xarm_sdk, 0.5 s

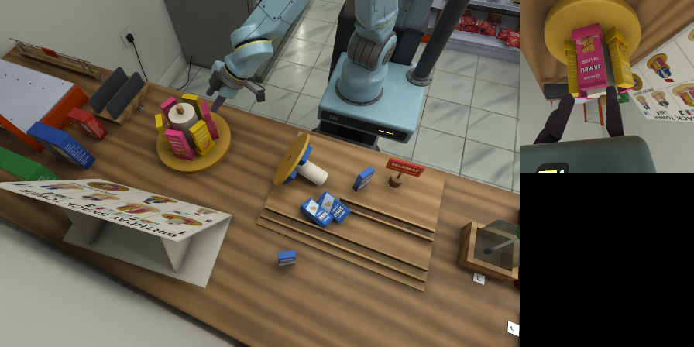R 460 -324 1006, 40 -47 -79, 77 64 1, 50. Base. Camera 887 39 1604, -42 -25 -87, -40 92 -7
arm.set_servo_cartesian([459.9, -324.0, 1006.1, 179.2, 38.0, 129.1])
arm.set_gripper_position(588)
base.move(0.0, 0.0, 0.0)

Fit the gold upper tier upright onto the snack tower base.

arm.set_servo_cartesian([468.3, -252.0, 1031.4, 179.0, 34.3, 126.0])
arm.set_gripper_position(682)
base.move(0.0, 0.1, 0.0)
